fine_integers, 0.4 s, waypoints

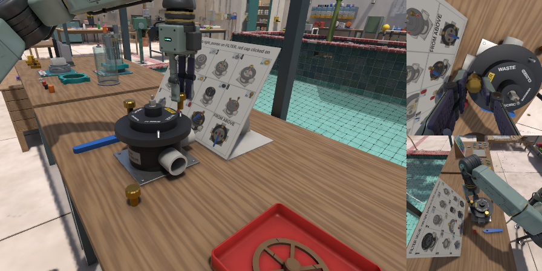R 705 9 162, 0 0 -100, -93 -36 0, 25. Camera 395 -466 331, 56 69 -45, 79 -62 3
70506,873,16199,25842,-17800,-51,2520

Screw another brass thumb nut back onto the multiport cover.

70474,849,15901,25841,-17829,-47,1954
